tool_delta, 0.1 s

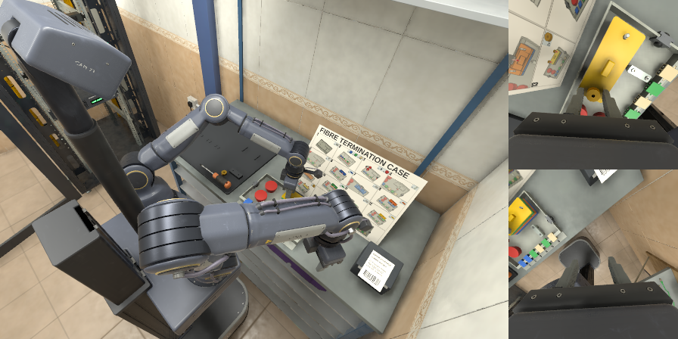R 177 649 262, 0 100 1, 27 1 -96, 56. L 162 830 598, 0 100 0, -34 0 -94, 35. Base. Camera 902, 2 76 65, 100 -2 0

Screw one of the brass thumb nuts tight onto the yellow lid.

R500500500 L500500500500500445500 B500500500
